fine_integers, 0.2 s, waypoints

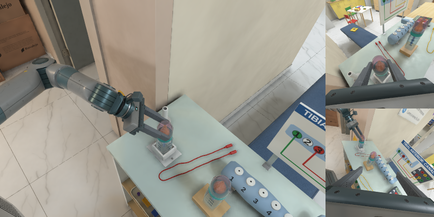R 399 -476 355, 69 43 -59, 68 -67 30, 128. L 611 -20 158, 52 -52 -68, -71 -71 1, 57. Base. Camera 255 -329 878, 46 42 -79, 69 -72 2
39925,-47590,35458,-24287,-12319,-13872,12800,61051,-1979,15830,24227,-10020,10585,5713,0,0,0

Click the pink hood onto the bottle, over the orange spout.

40103,-47594,35475,-24293,-12330,-13874,12800,61071,-1960,16384,24242,-10022,10559,4717,16,-1,-2
